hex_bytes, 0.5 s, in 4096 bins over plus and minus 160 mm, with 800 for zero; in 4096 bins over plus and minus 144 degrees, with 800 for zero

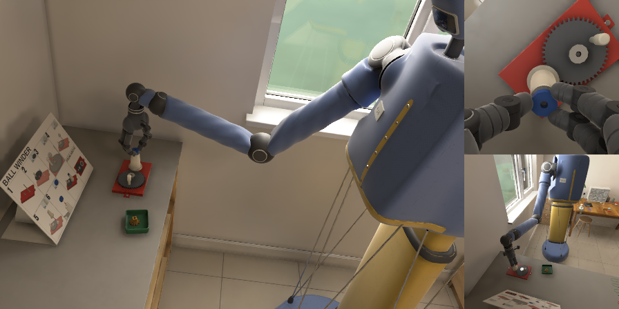R -242 1108 1402, 0 100 0, -74 0 -68, 16, tips 0 -20 176, 15 19 178, -15 18 177. Base. Camera 1237, 9 61 79, 99 -14 0

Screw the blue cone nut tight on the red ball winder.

8248108017FA7FEB1DFD4800800800800800800800800800800800800
